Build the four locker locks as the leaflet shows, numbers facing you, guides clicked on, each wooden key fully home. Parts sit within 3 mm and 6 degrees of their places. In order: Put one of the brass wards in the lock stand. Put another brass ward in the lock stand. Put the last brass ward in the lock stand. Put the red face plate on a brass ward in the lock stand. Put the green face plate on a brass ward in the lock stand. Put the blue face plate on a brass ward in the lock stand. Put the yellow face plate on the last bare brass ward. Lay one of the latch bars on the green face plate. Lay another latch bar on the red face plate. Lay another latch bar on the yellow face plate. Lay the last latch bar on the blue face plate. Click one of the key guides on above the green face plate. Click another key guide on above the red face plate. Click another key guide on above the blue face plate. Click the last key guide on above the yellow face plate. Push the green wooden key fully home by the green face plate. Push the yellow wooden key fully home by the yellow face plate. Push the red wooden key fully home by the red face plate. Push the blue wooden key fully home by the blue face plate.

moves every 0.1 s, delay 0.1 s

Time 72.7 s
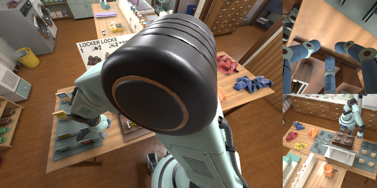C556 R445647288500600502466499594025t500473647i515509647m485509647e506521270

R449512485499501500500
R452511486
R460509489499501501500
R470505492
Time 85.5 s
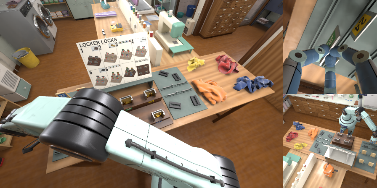C556 R401646278499600500468500595001t500491647i506505645m493505646e478544264

R537477528
R538478528501499499500
R538480527
R538480527
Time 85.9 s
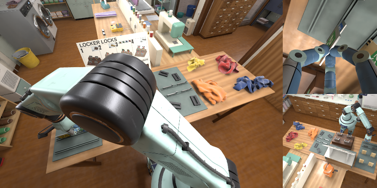C556 R418636290499600501467499594001t500491647i506505645m493505646e492531269

R538481528
R539482528
R540483528500499499500
R539483529
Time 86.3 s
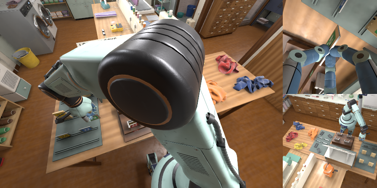C556 R435627303499600501466499594001t500491647i506505645m493505646e505522272

R538485529
R539487528500499500500
R541489529
R541491529
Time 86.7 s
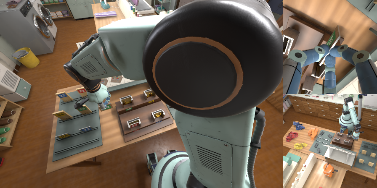C556 R454620317499600501465499594001t500491647i506505645m493505646e520516274

R541496530501500499500
R538502528
R529508521
R520511515
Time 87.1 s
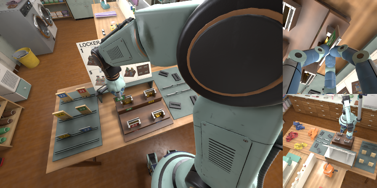C556 R470619329499600501465498594001t500491647i506505645m493505646e526514275

R510508507
R503503502501499500500
hold
hold
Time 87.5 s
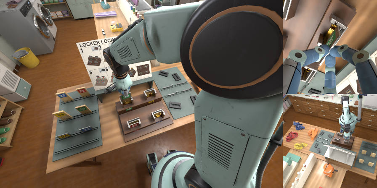C556 R476622333499600502464498593001t500491647i506505645m493505646e527515277

R499504500496501498500
R499508501493501497500
R499512502495501498500
R499515500498500499500
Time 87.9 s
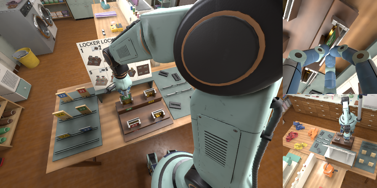C556 R476624333502600497465503594001t500491647i506505645m493505646e525517280

R500519499
R500521500
R500522500
R500519500
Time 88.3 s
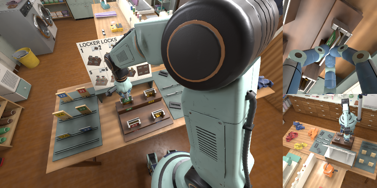C556 R475633333503600495465506593001t500491647i506505645m493505646e522520284

R500511500
R500504501
Rt500509495m504496498
R500500501t500512493
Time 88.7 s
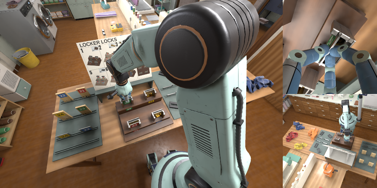C556 R475637333503600495465506593000t500491647i506504645m493504646e521521285

Rt500498498i504502500m496502500
Rt500496499
Rt500496499
Rt500495499i503503500m497503500
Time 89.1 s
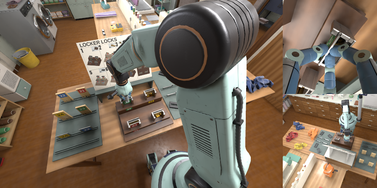C556 R475637333502600495465506593004t500488646i507504644m492504645e521521285

Rt500495499i503504500
Rt500494500m497504500
Rt500492501i502505500m498504500
hold
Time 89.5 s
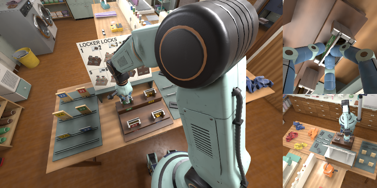C556 R476637333503600495465506593009t500482645i508505643m491505644e521521285

hold
hold
hold
R497488501t500497501i509505505m491506504
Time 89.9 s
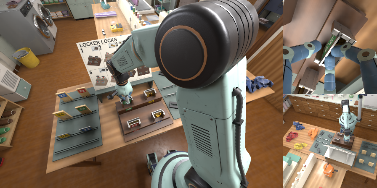C556 R475637333502600495465506593015t500475646i508506642m491505643e521521285

R493479499i512505506m486509506
R478484489500501500500t500498500i507502504m493503503
R463495479501501500500i500499500m500499500
R455504475i497498499m504497499
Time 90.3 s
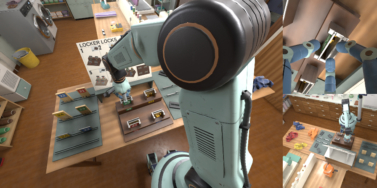C556 R471631331502600495465505594032t500473647i518511647m480512648e520520283

R455510474501501501500m504497499
R455513474
R456515475501501501500t500501500
R456517475
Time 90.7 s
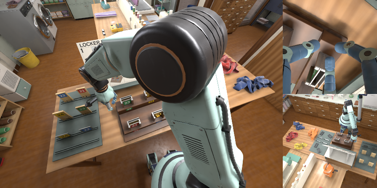C556 R451635319502600497466503594026t500473647i515509647m484509647e510524280

R457517475501501501500
R457518475
R457518476
R458520476501501501500
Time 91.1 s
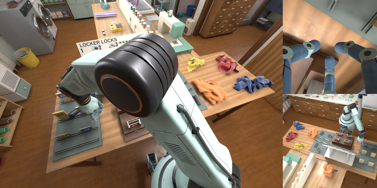C556 R432642308502600499468502595025t500474647i515509647m485509647e497532278

R459521477
R467518481
R478514488501500502500
R489508494
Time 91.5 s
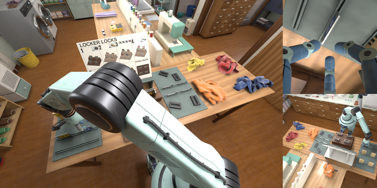C556 R415651298502600499469501595025t500474647i515509647m485509647e484542275

hold
hold
hold
hold
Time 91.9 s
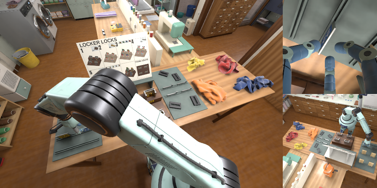C556 R412653296500600500469500595025t500474647i515509647m485509647e482544274

R500508500
R500515500
R501517499
R501515498
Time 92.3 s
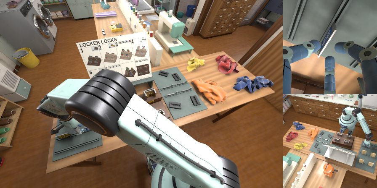C556 R412656296500600500469500595025t500474647i515509647m485509647e481546274

R501509498
hold
hold
R500500500t500505501i496498500m504498500
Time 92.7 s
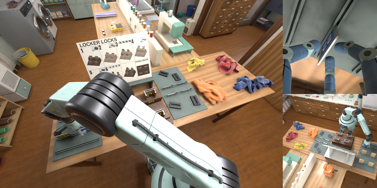C556 R412660296500600500469500595025t500474647i515509647m485509647e480547275

hold
Rt500505501i496498500m504498500
Rt500505501i495497499m505497499
Rt500506500i495497498m505497498
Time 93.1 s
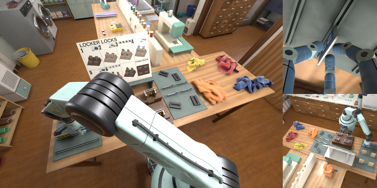C556 R412660296500600500469500595014t500480648i511507646m489506647e480547275

Rt500507499i495497498m506497498
Rt500508498i495497498m505497498
Rt500508498
Rt500508498
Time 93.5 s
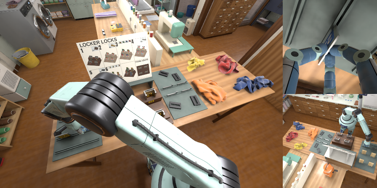C556 R412660296500600500469500595003t500487647i507504645m493504645e480547275

Rt500508498i497498499
Rt500509497m505497498
Rt500510496i495495497m506495497
R500499500t500512494m506494496
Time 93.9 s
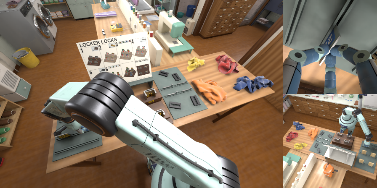C556 R412660296500600500469500595002t500490647i507505646m494505646e480547275

R502492500t500514492i494493495m506492495
R506483501i494492495m505491495
R519478503i495491495
R533476505499500499500
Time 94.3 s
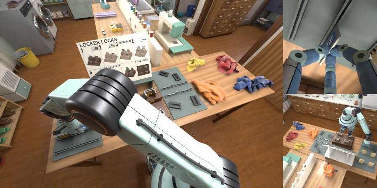C556 R414655296500600500469500595001t500491647i507505645m494505646e482545274

R542476507499499499500
R545478507
R547480507
R549480508499500499500
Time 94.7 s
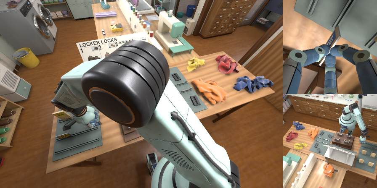C556 R432645299500600500468500595000t500491647i507505645m494505645e495531275

R549482508
R548483508499499499500
R548485507
R550486507499499498500
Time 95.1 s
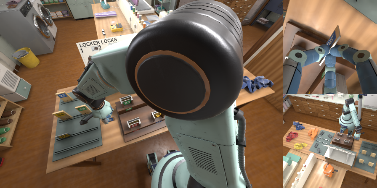C556 R454637303500600499467501594000t500491647i507505645m494505645e511520273

R550487508
R550488508499500499500
R551490508499500499500
R551492508499499499500
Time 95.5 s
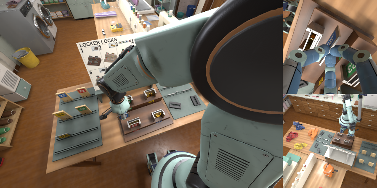C556 R476632306500600497467503594000t500491647i507505645m494505645e527512270

R551493509
R551495509
R551499508499499498500
R551502508
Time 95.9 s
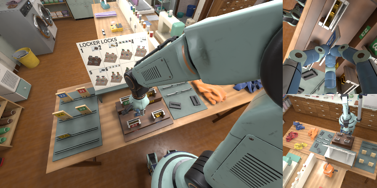C556 R499630310501600497466503594000t500491647i507505645m494505645e539508265

R550505508
R548509508499500499500
R539510507
R528510505
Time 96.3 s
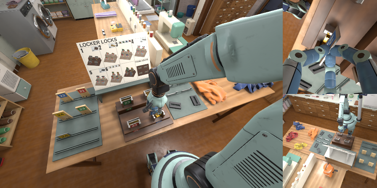C556 R520632314501600495465505594000t500491647i507505645m494505645e545507262

R513506503
R504502501
hold
hold
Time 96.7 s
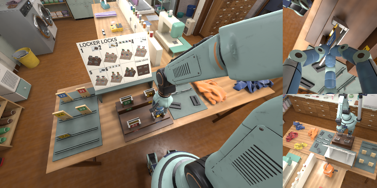C556 R526635315502600495465506594000t500491647i507505645m494505645e545507264

R500505500500499499500
R500510500
R500513501
R500515500
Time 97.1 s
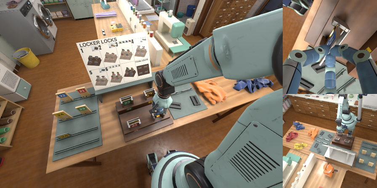C556 R526638315503600495464506593000t500491647i507505645m494505645e545508266

R500518500
R500520500
R501521500
R501518500
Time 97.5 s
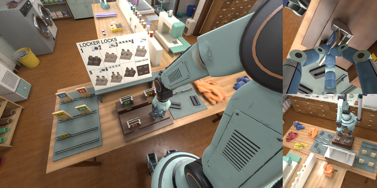C556 R526646315503600495464506593000t500491647i507505645m494505645e542510273

R500510500
hold
hold
Rt500497499i504502500m496502500
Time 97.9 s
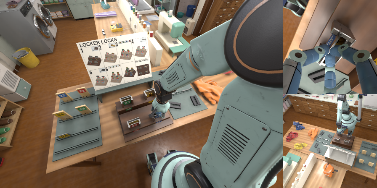C556 R526650315503600495464506593000t500491647i507504645m494504645e541512277

Rt500496499
Rt500495499
Rt500495499i503503500m497503500
Rt500495500i503503500m497503500
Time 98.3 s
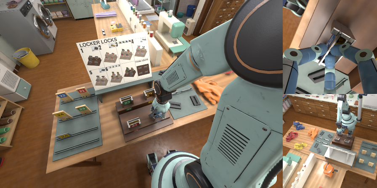C556 R526650315503600495464506593007t500486646i509505644m492505644e541512277

Rt500494500i503503500
Rt500493501i503504500m497503500
Rt500492500i503504500m497504500
Rt500493500i504505501m496505501
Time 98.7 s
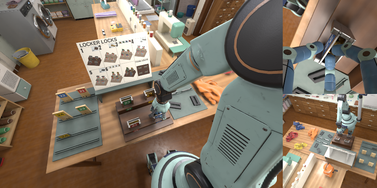C556 R526649315503600495464506593015t500478646i511507643m490506643e541512277

Rt500496500i507506503m494506503
hold
hold
R496492502i503501503m497501503
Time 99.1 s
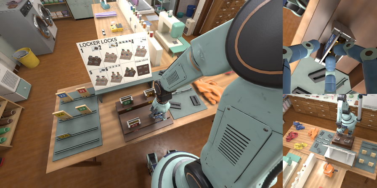C556 R526649315503600495464506593022t500473646i513508643m488508644e541512277

R489483501m495501504
R473485496i501499502
R458493492i499499501m500499500
R449497491501500500500
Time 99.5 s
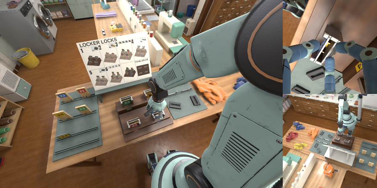C556 R514644313503600495464506593028t500473647i516509647m483509647e539510272

R448499491501501501500t500501500m502499499
R448500490
R448501490
R448502490500501501500
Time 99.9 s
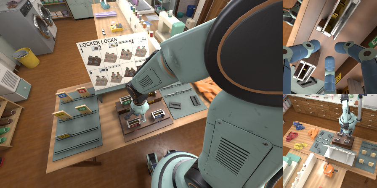C556 R494643309503600496465504594025t500473646i515509647m485509647e532512273

R447502490
R448502490
R448503490501500501500
R447503490
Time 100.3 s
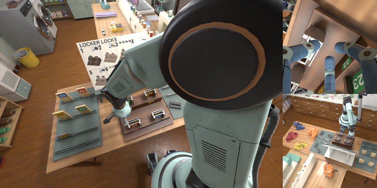C556 R471644305503600497466504594025t500474646i515509647m485508646e521516275

R448503490500501502500
R448503490500501502500
R448503490
R448504491
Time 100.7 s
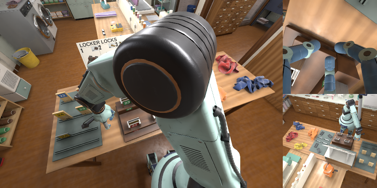C556 R448645300502600498467503594025t500474646i515509647m485508646e507523275

R449504491501500501500
R449504490501501501500
R448505490
R447505490
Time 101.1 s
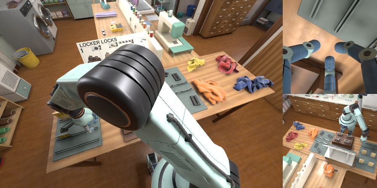C556 R425647295502600498468502595025t500474646i515509647m485508646e493532274

R448505491501500501500
R449506491
R449506490
R448507490501501502500
